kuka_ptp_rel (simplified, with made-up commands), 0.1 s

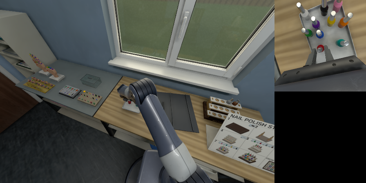R joints -49 69 59 -23 42 67, 518 432 65, 34 -1 -94, -3 -100 0, 28. Torso joints 547. Base. Camera 15 181 810, 63 21 -75, 32 -95 0

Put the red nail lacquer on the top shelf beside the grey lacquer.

GRIP(9.2)
